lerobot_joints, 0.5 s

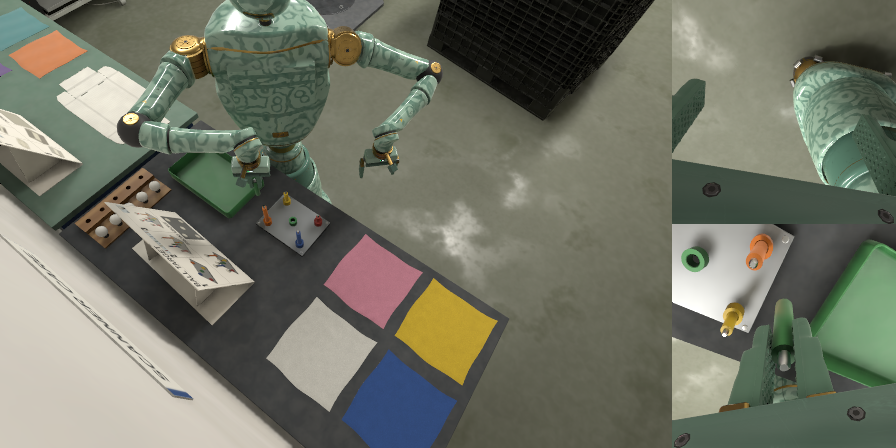R joints 96 32 -96 116 121 -103 122, 388 -101 210, -2 -1 -100, -10 -99 1, 15. L joints 29 74 -46 128 95 -99 79, 322 340 100, 0 0 -100, 0 -100 0, 110. Torso joints 367. Base. Camera 1107 8 1227, -46 11 -88, 16 99 4
{"right_j1.pos": 96.2, "right_j2.pos": 31.6, "right_j3.pos": -96.3, "right_j4.pos": 116.2, "right_j5.pos": 121.1, "right_j6.pos": -102.8, "right_j7.pos": 122.3, "right_grip.pos": 13, "left_j1.pos": 28.6, "left_j2.pos": 74.2, "left_j3.pos": -45.8, "left_j4.pos": 128.1, "left_j5.pos": 95.4, "left_j6.pos": -99.4, "left_j7.pos": 79.4, "left_grip.pos": 100, "t1.pos": 367.3, "forward.pos": 0.0, "left.pos": 0.0, "turn_left.pos": 0.0}

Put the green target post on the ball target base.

{"right_j1.pos": 92.6, "right_j2.pos": 12.9, "right_j3.pos": -95.2, "right_j4.pos": 93.6, "right_j5.pos": 118.9, "right_j6.pos": -102.1, "right_j7.pos": 112.8, "right_grip.pos": 0, "left_j1.pos": 28.6, "left_j2.pos": 74.2, "left_j3.pos": -45.7, "left_j4.pos": 128.1, "left_j5.pos": 95.4, "left_j6.pos": -99.3, "left_j7.pos": 79.4, "left_grip.pos": 100, "t1.pos": 367.3, "forward.pos": 0.0, "left.pos": 0.0, "turn_left.pos": 0.0}
